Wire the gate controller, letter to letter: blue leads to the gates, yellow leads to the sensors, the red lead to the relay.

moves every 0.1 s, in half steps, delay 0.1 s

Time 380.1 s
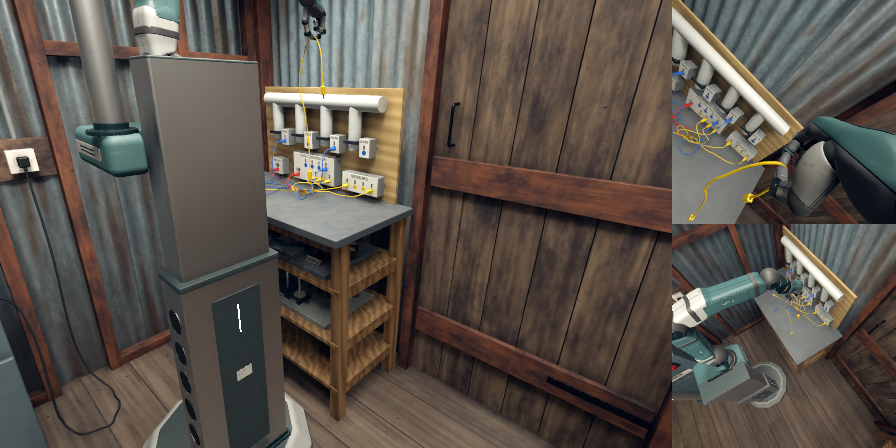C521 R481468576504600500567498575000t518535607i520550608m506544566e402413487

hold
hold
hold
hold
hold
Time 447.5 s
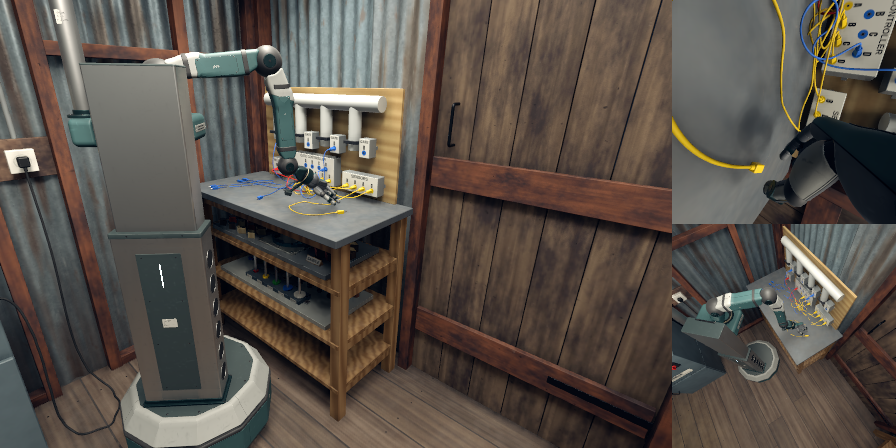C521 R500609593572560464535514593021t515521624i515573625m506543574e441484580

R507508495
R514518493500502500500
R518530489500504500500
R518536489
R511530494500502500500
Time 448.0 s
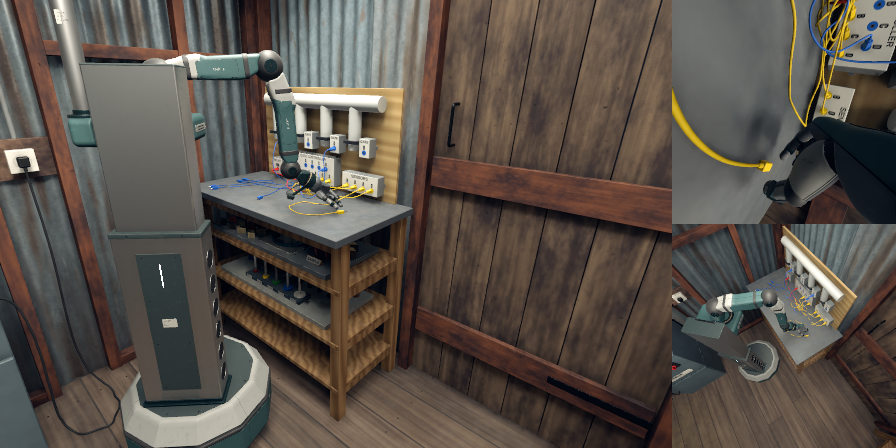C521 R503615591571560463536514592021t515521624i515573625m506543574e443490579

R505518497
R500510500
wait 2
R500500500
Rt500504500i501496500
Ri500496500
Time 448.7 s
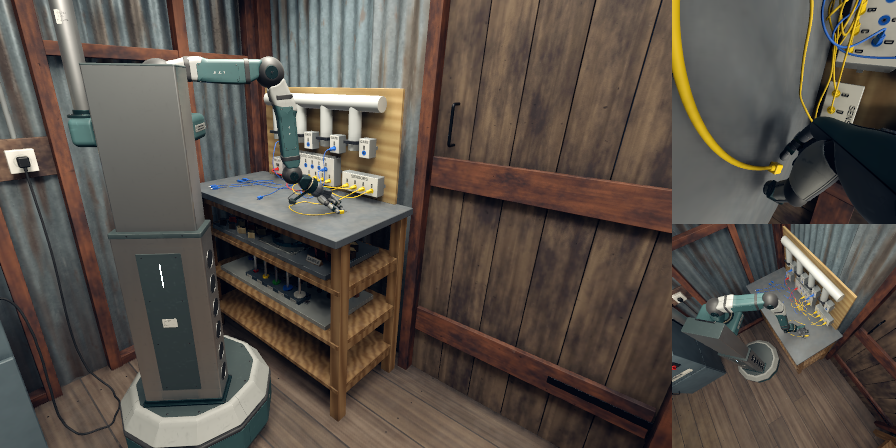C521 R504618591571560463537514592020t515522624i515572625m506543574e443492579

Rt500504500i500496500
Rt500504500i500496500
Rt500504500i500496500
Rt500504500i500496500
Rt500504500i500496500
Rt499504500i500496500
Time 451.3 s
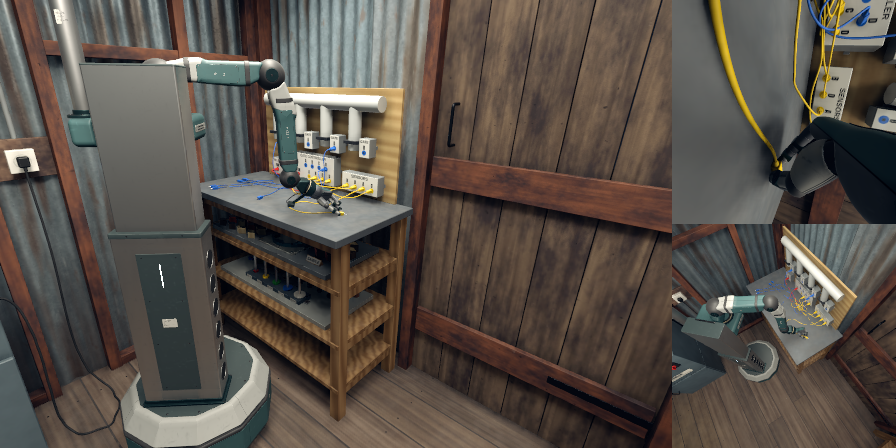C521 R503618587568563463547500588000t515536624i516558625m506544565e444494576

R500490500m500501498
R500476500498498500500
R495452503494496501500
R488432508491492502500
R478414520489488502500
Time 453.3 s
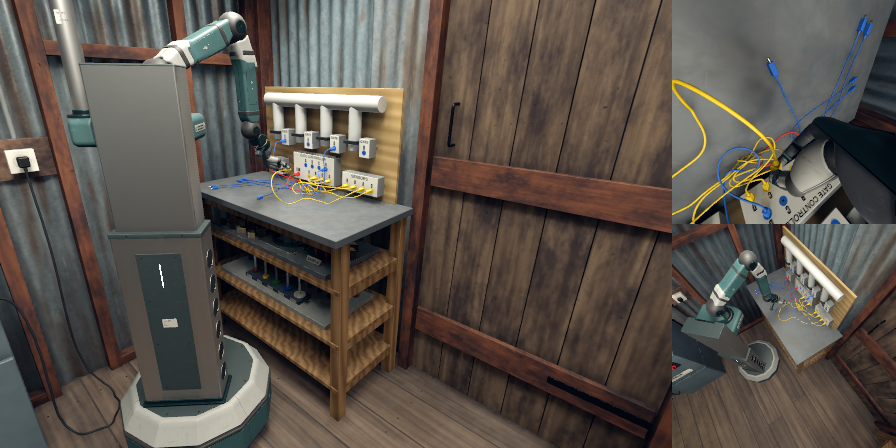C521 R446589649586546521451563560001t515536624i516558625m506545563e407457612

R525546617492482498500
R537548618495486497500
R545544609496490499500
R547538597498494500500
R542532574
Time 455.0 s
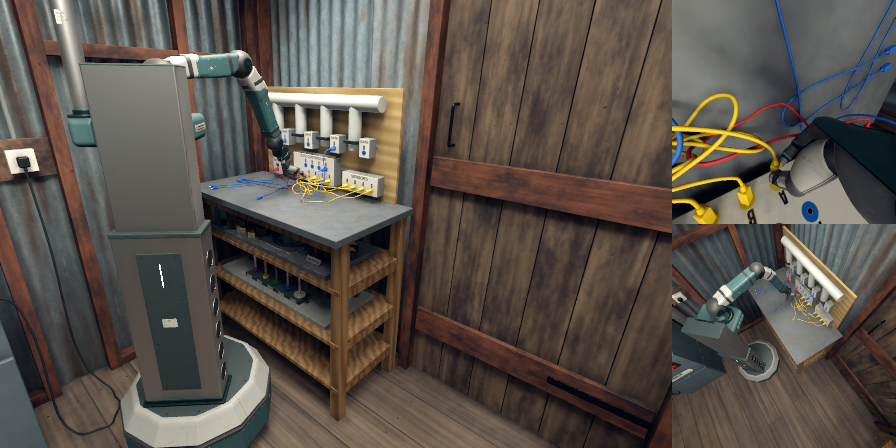C521 R461606686585546526447565555001t515536624i516558625m506545563e408484623

R504500503505506503500
hold
R502500502
R505500505
R509500508500500500500
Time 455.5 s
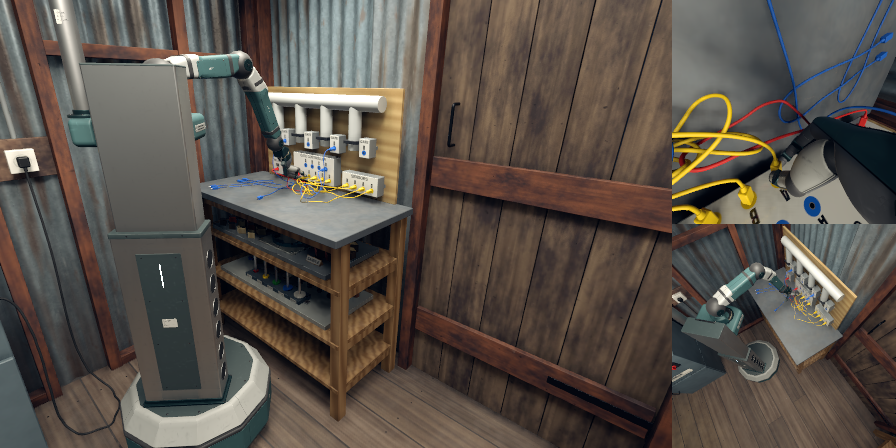C521 R462606687585547525448562559001t515536624i516558625m506545563e409485623

R509500508
R507500507
R503500505
hold
hold
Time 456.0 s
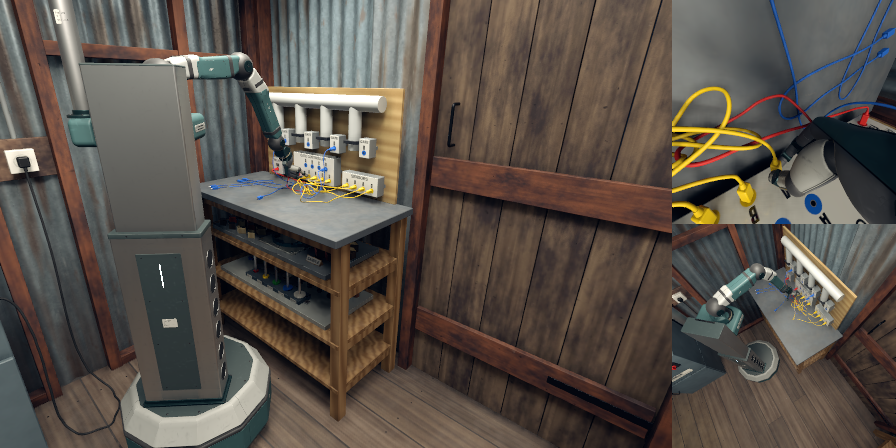C521 R463606688585547525448562559001t516536624i516558625m506545563e409486623

R503498505t503527488i506472486
R508496510t504533483i507467481
R518494520t504534483i507466481
R525492526500502500500
R522492521
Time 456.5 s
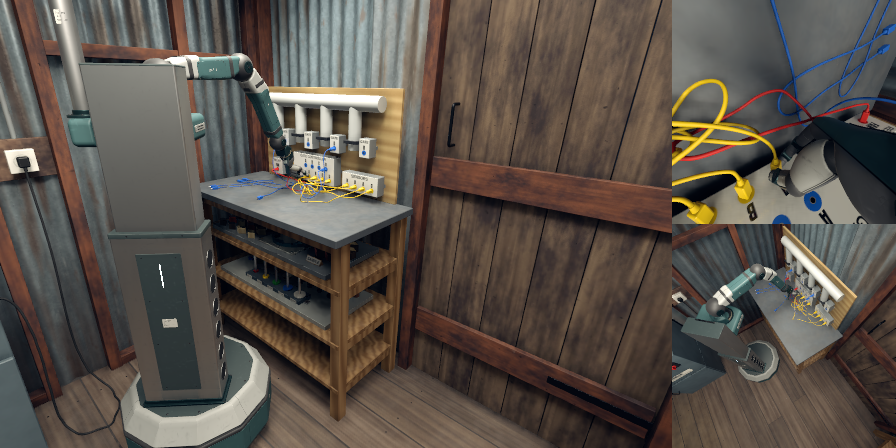C521 R465606690585548524448563558000t517537624i516558625m506545563e409487623

R517492516
hold
hold
R510494510502500498500t501518493i503481492
R507498506t499500500i500499500
R504500503t500498500i499502500
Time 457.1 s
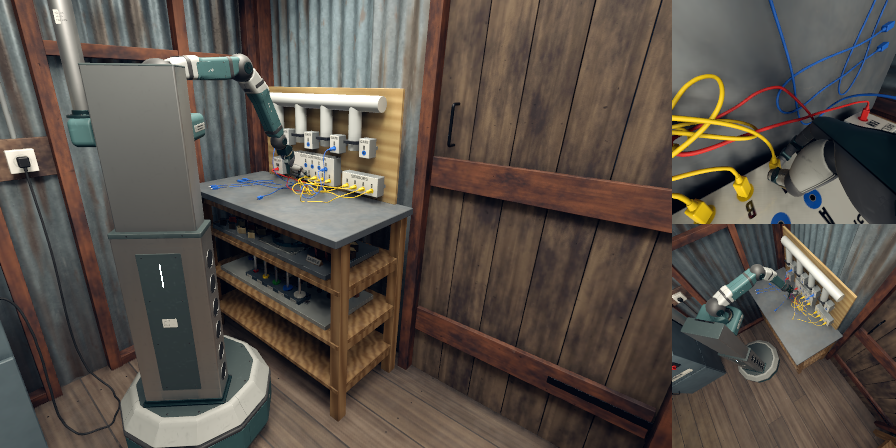C521 R465606690584548524448562558001t519536624i518559626m506545563e409487623

R500500500500500500500t499496500i499504500
R493496496t499491500i499508499m500500502
R481488492500498500500t498490500i499509499m500499506
R462478488t498494500i498505500m500498508
R440470482502498502500m500499507
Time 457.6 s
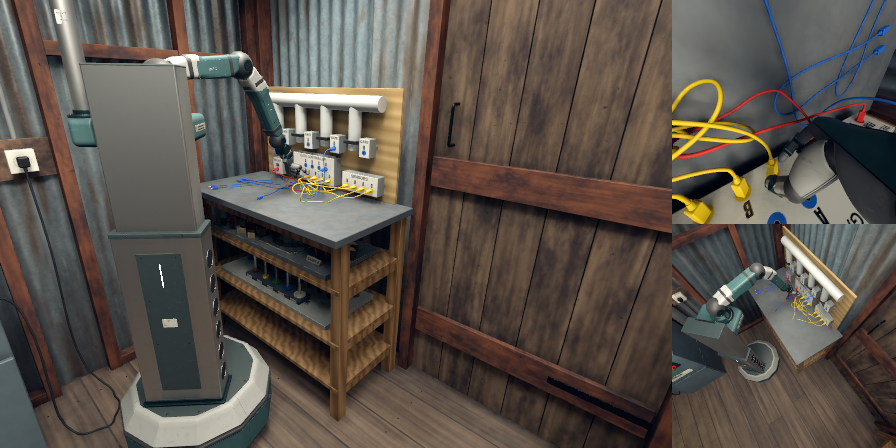C521 R461603689584548525447562558016t516526624i516569625m506544569e408483623

R420464471505502507500m500500502
R406462462506506511500m500500502
R395460456507508516500m500500502
R391460455510512520500t499500501
R395464466511520527500m500500502
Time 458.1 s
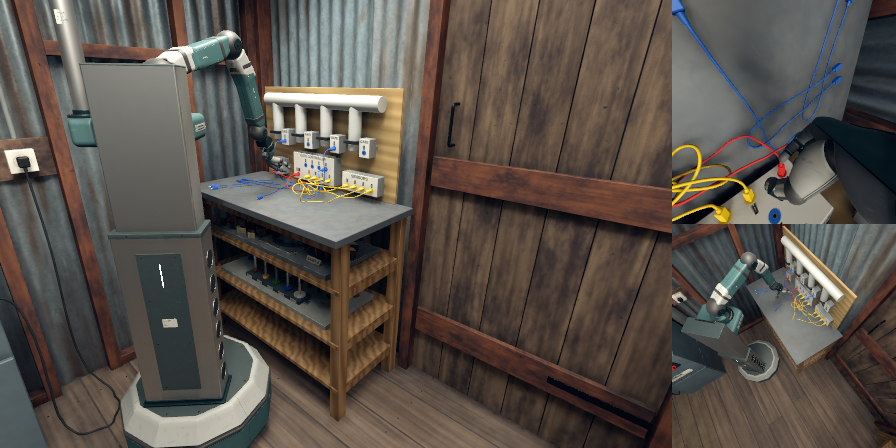C521 R436594679579556524444552565016t516525624i515569625m507543573e397464622

R406472483512526531500
R425480509515534536500
R439488530516542542500
R448492545517548546500
R451496549517550546500
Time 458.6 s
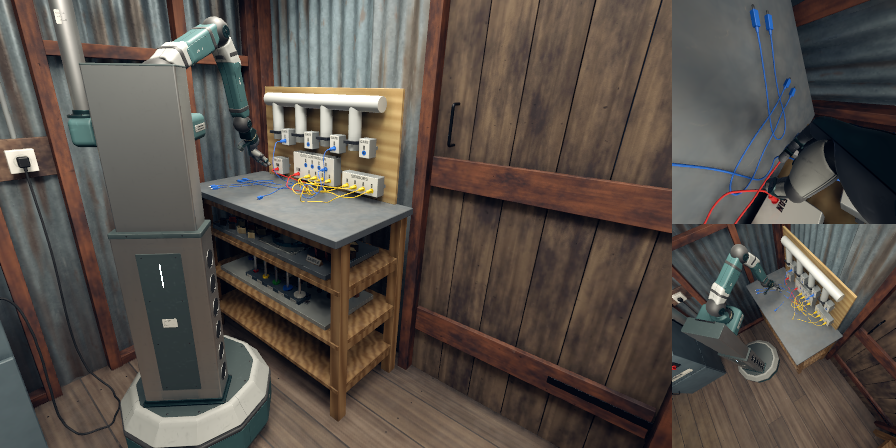C521 R416589681561578510456524587016t515525625i515569625m507543574e388457622

R453498552517552548500
R453498552517554548500
R453496552515554548500
R453496550515554548500
R454500548515554548500
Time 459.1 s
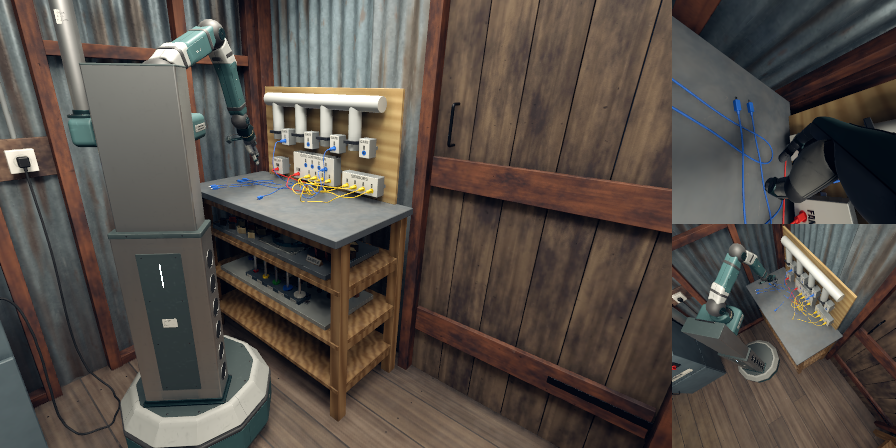C521 R403589694524597501498500600016t515525625i515569625m507543574e383459625

R454506548513552548500
R451522549510546543500
R449542549508540538500
R448562545508532532500
R451570541507522524500
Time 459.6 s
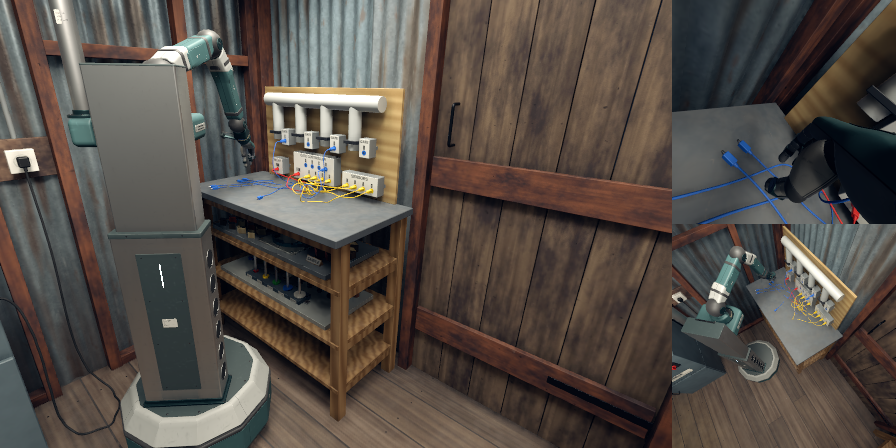C521 R389598706488599506537499593016t515525625i515569625m507543574e379470631

R461560529505514515500
R476542518502508509500
R488520508501504504500
hold
hold
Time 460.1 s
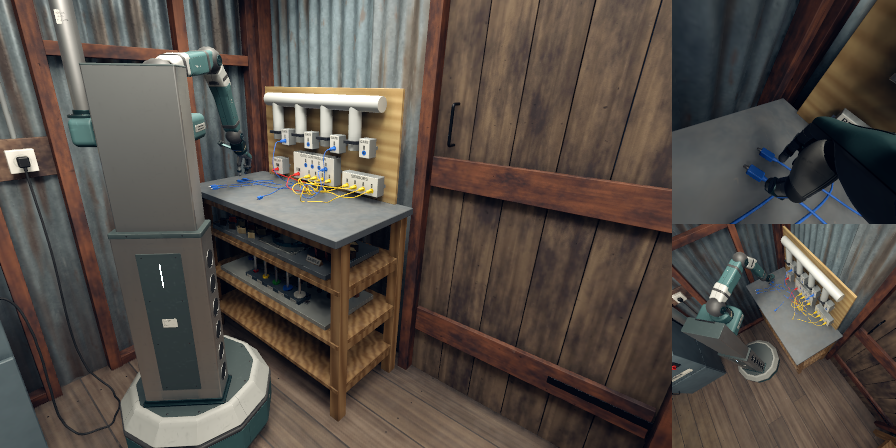C521 R383607711480598509544500590016t515525625i515569625m507543574e376480635

hold
R493510503500498500500
R486524507500496498500
R482538509500494498500
R480546508500494498500
R487538505
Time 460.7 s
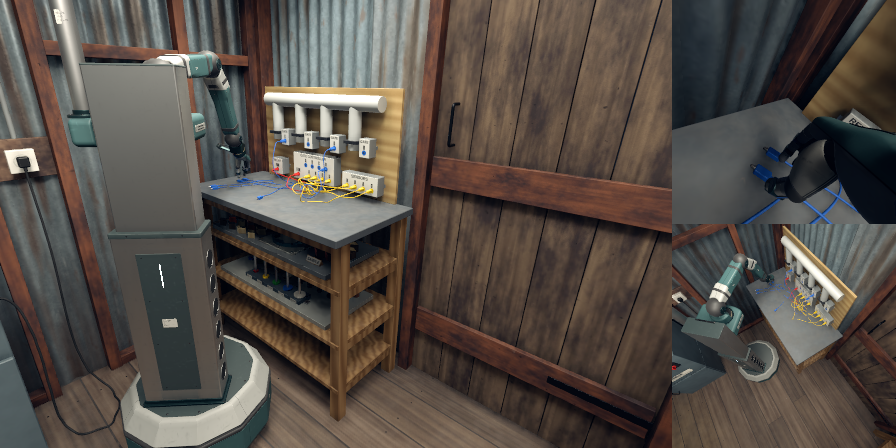C521 R380613712481598509541500591016t515525625i515569625m507543574e374487636

R493524503500498500500
R498510502
hold
hold
Rt500506500i500495500
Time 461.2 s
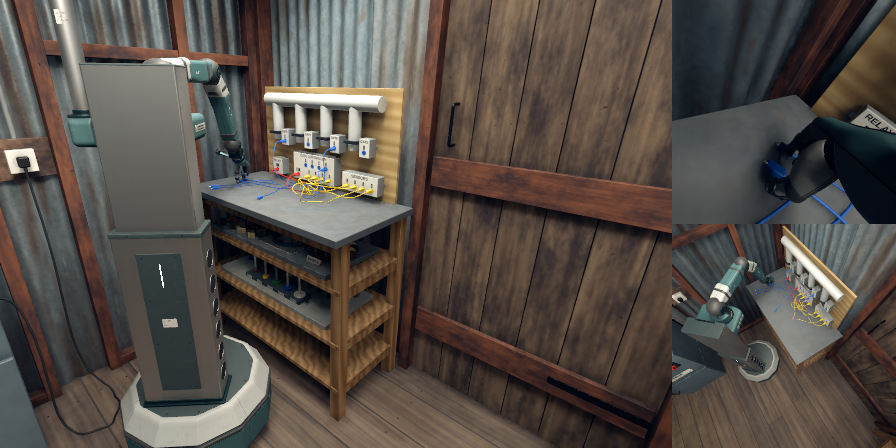C521 R378617713481598508540500592015t515525625i515569625m507543574e374491637

hold
Rt500507500i500495500
Rt500506500i500495500
Rt500506499i501495500
Rt500507499i501494500
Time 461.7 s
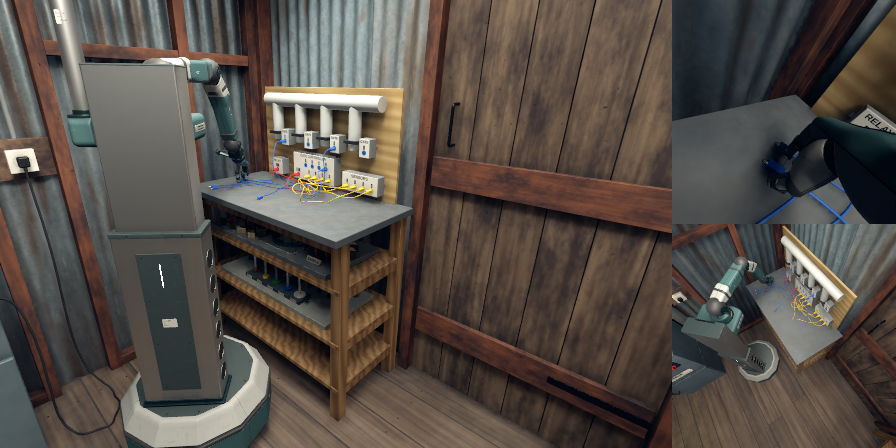C521 R378617713481598508540500592004t515533625i515561626m507543574e374491637

Rt500506500i501494500
Rt500503499i500497499
Rt500504498i500496498m500500497
hold
R502500500502504502500m500500497
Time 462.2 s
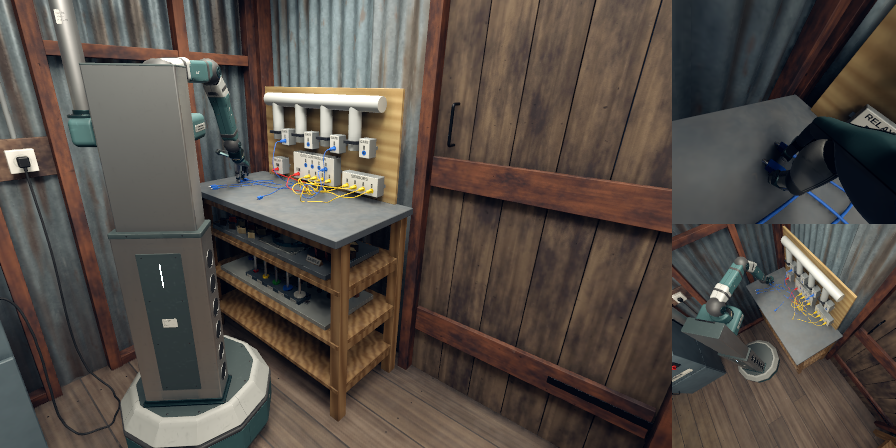C521 R378617713481598508540500592002t515535624i516559625m507543572e374491637

R502500500504512509500m500500497
R504502501511524517500
R508502500519536526500
R511504498528544534500
R511508498537548540500
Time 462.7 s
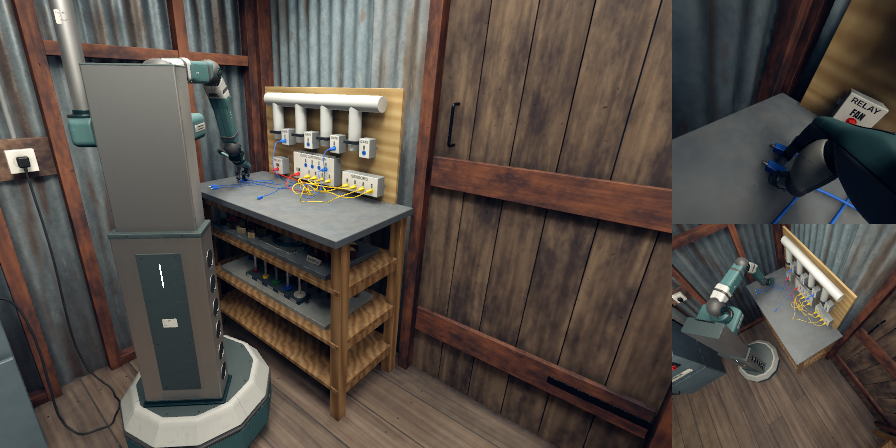C521 R379617714468591527561498579002t515535624i516559625m507544569e375493637

R509510496542546543500
R509510496543538541500
R507510495538528532500
R507508497528518522500
R504506499518510514500
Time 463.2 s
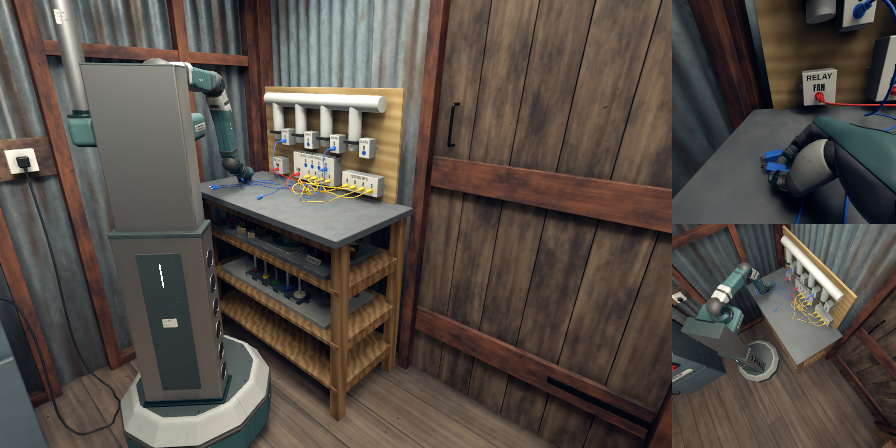C521 R381618714456562565583500556001t516535624i516559625m507544569e376504636

hold
hold
Rt500505499i501494498m500500499
Rt501511497i502489496m500500498
Rt501518494i503483493m500500497
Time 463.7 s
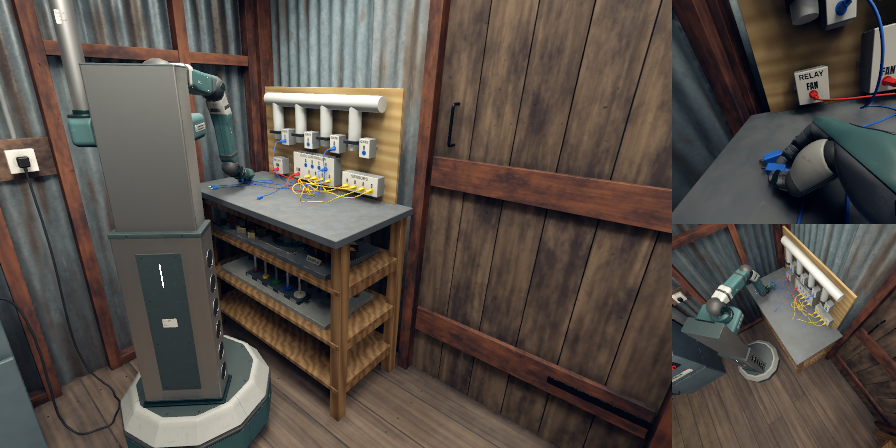C521 R381618714456559568584500555001t516535624i516559625m507544569e377505636

Rt501519493i503482493m500500497
Rm500500497
R502498500m500500497
R502490500500502502500m500501498
R502476500499502504500m500501498
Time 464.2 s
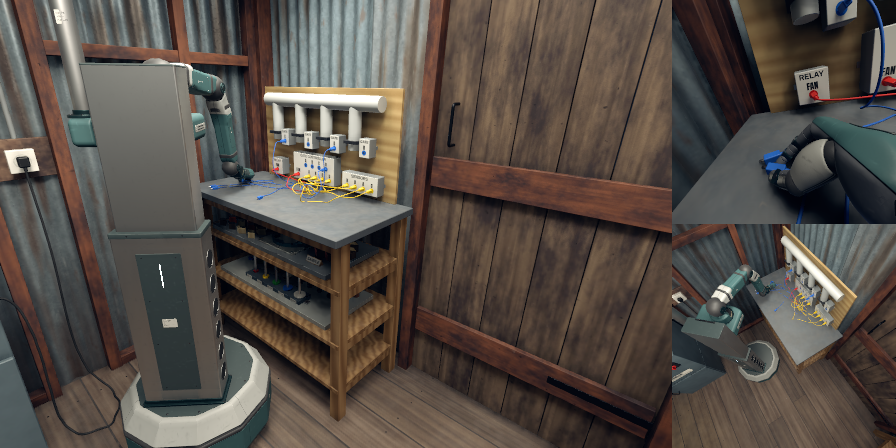C521 R381617714456559568584501554000t515536624i516558625m507544564e377505636

R503452495498504508500
R511432488498508512500
R523412478497512516500
R533404466496518520500
R548408453497524526500
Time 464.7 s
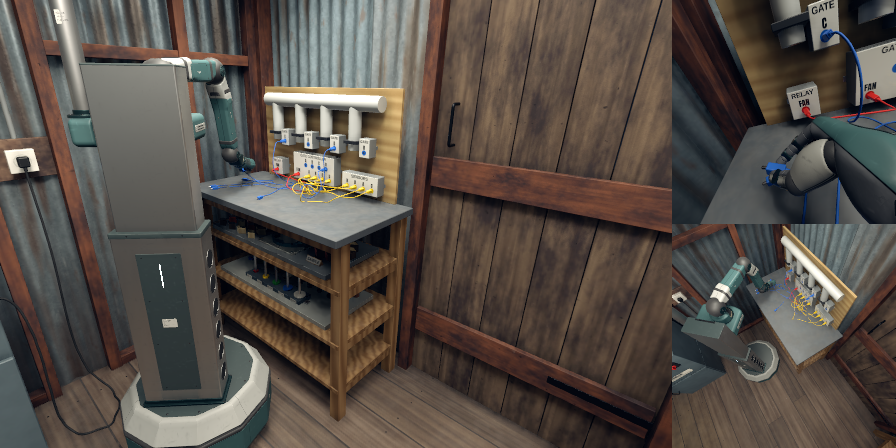C521 R386599710456555570588512546000t515536624i516558625m507545563e379484635

R559422441496532532500
R567448432496540540500
R572472427495546546500
R577490422496552548500
R580500420498556551500
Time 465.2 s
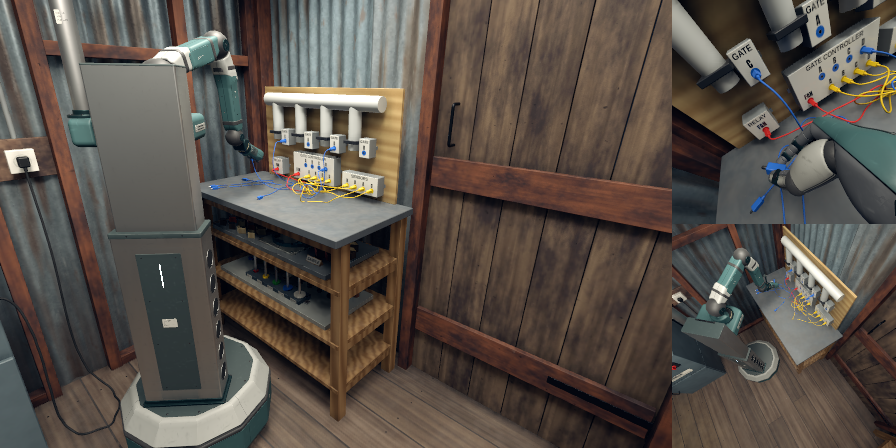C521 R403586693466544583588546511000t515536624i516558625m507545563e388466627

R582504419498558551500
R583504423499560547500
R588506438500556541500
R598512461499552535500
R610518490501544525500
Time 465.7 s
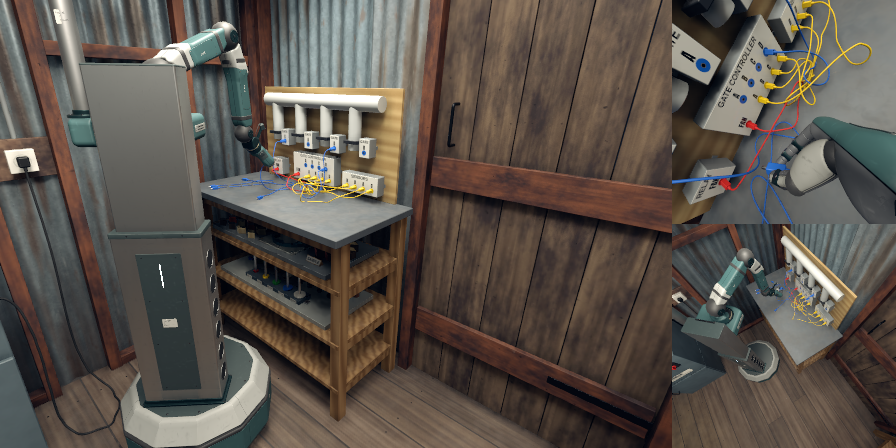C521 R427587677497536593559576472000t515536624i516558625m507545563e400461619

R618522514501536516500
R612522529500526512500
R597520534500518508500
R575516534499512504500
R553510529500506502500
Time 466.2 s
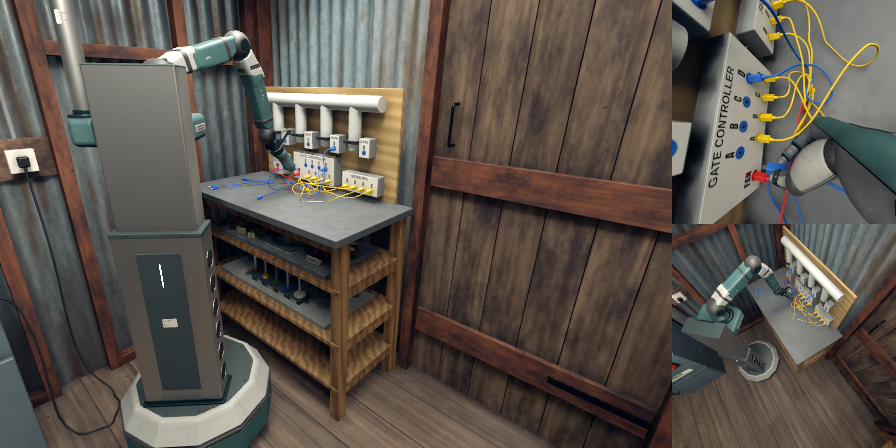C521 R453592684513537592542582461000t515536624i516558625m507545563e409471618

R534506521
R520504514
R509502506
R504500501
hold
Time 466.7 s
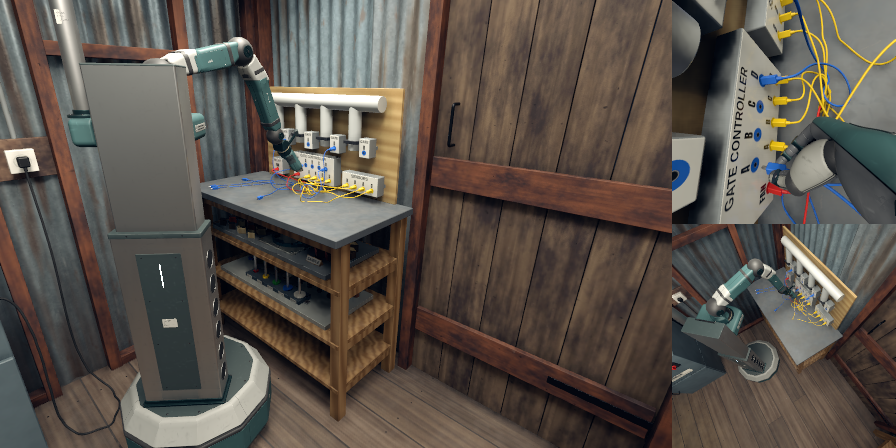C521 R458593688515537592542582461000t515536624i516558625m507545563e411474618

hold
R504498503495500503500
R507496507491500506500
R510496510488500508500
R509498508491500506500
R505498505493500503500
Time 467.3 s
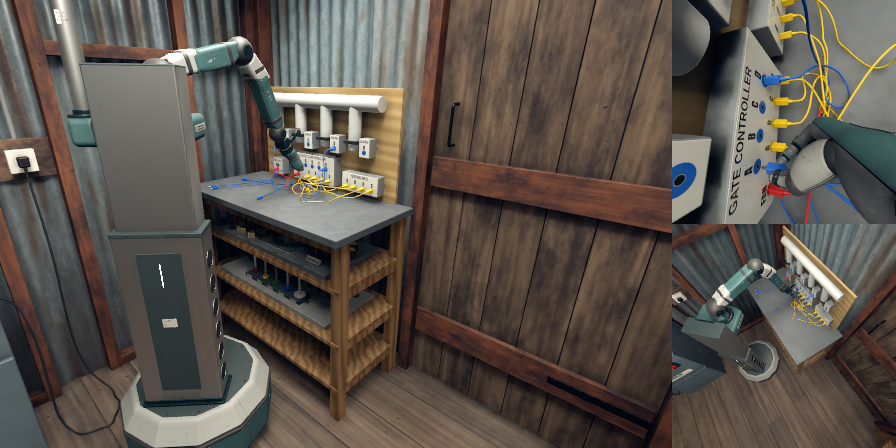C521 R459593689513543589538581456000t515536624i516558625m507545563e411473618

R502498502
R504498503
R505500505500500500500
R505500505
R503500505
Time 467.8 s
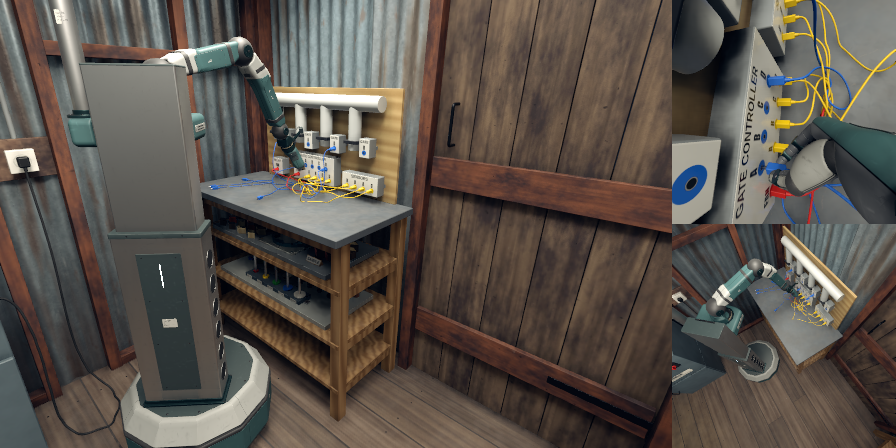C521 R460593690512545589538581454000t515536624i516558625m507545563e411474618

R503500505
hold
hold
R503500505t503521492i504478491
R506498509t504527488i505473487
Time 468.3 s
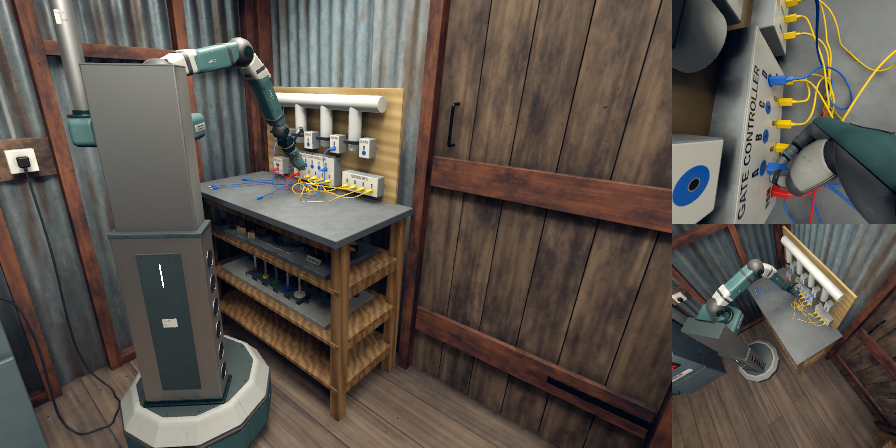C521 R461593690512545589538580454000t515536624i516558625m507545563e411474618

R512496519t505528487i506472486
R519494528t505528487i505471485
R517494526
R511496518
Rt506527487
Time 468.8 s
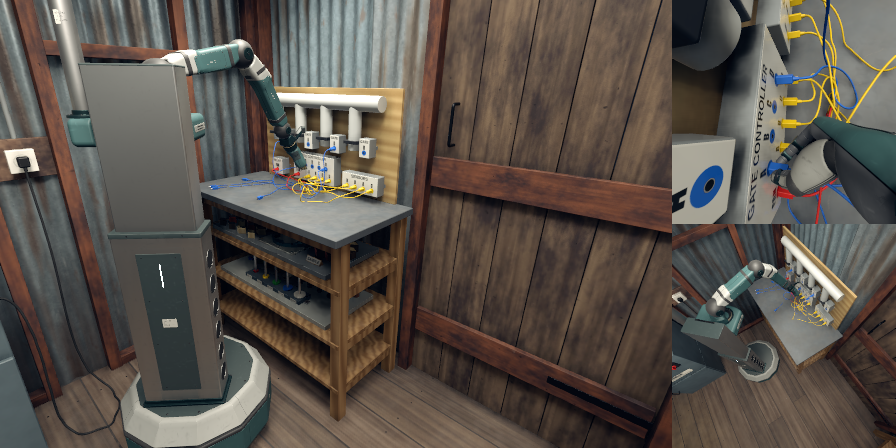C521 R462593692512546588537580454000t513538623i516559625m507545563e411476618

hold
Rt504521491i504477490
R506498509t501507498i501492498
R503500505500500500500t501498500i499501500
R502500502t501496500i498502499
R500500498t501495500i499504499
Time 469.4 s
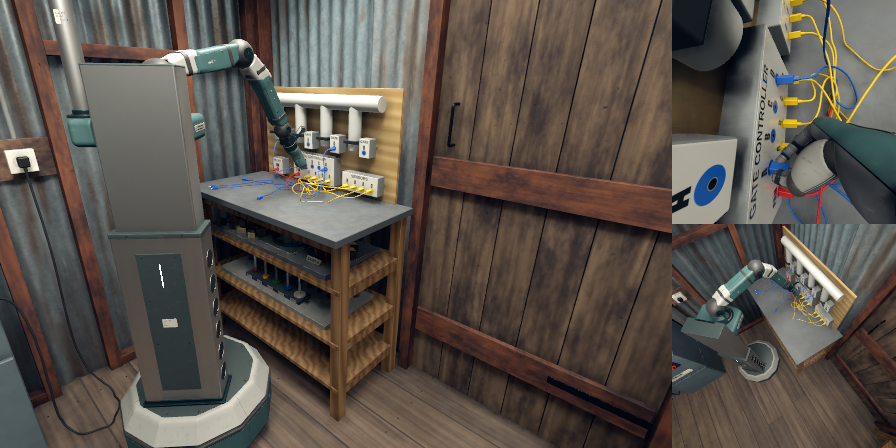C521 R463593693512546588537580453001t512537623i516562626m507545563e411475618

R496496489t502486501i499511500m500499505
R494490478t502488501i499509500m500499504
R489486463i500505500m499500506
R482484447500500498500m499500506
R467492430501496494500i500499500m500500506
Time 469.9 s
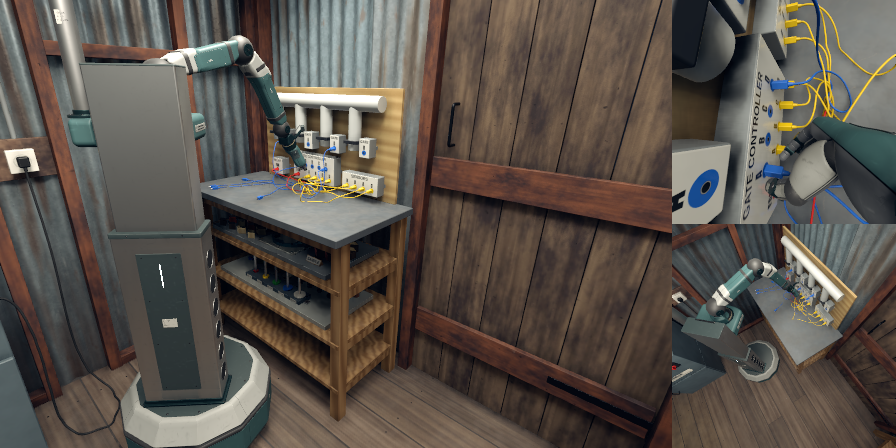C521 R461590687512546588537580453019t515524624i515571625m506544569e411469616

R454502417500490488500m500499504
R438516412500480478500m500500502
R431524410500470469500m500500501
R428528412500464461500
R432526415497460453500
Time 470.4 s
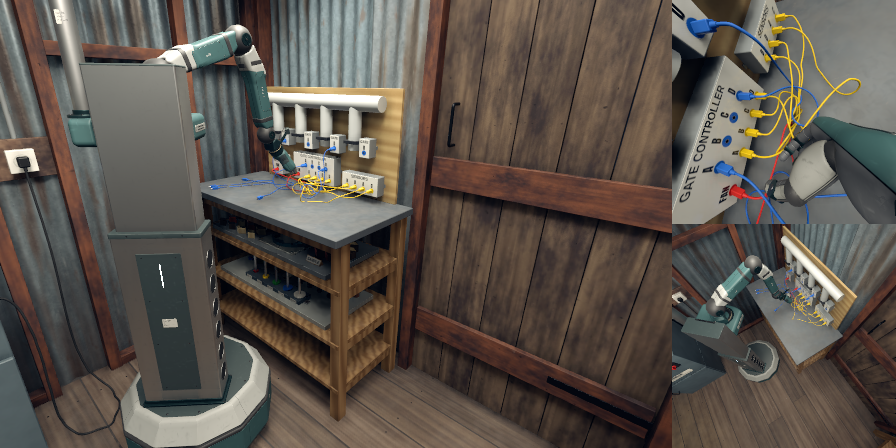C521 R446593665506544590559571462019t515523624i515571625m506543574e412466614

R433524417497460446500
R433524419495462444500
R431530419495466446500
R430538421494472452500
R436546426493480462500
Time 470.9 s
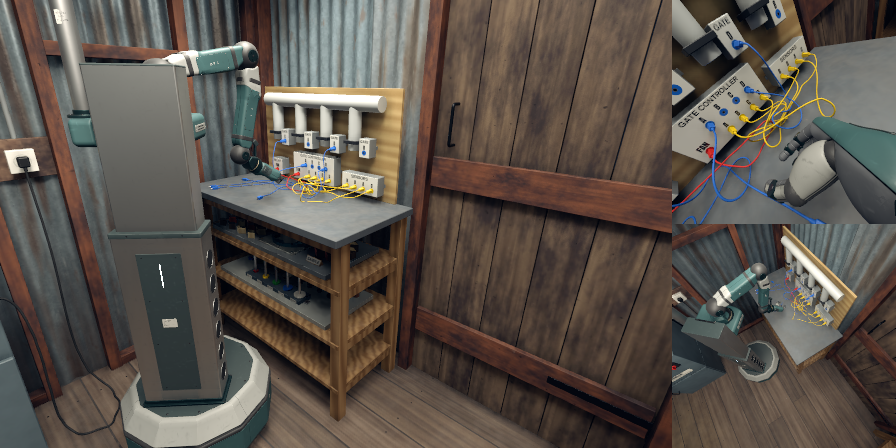C521 R429600642497548588594532486019t515523624i515571625m506543574e417486616

R444548435495486473500
R457542452499492484500
R471530470500496492500
R487514485
R497504495500500498500
